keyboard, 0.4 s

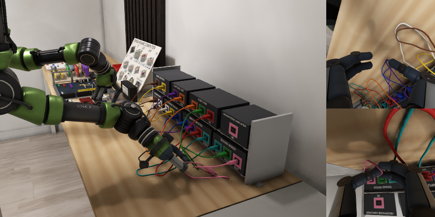R 71 489 786, 70 68 21, -29 0 96, 0, tips 0 -6 129, 12 3 130, -12 5 131. L -213 410 1101, 3 100 -2, 58 0 81, 32, tips 0 25 130, 12 -24 131, -12 -24 131. Base. Camera 1305, 0 36 93, 100 0 0

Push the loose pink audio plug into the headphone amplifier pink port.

R> a19 r44 s10 e1
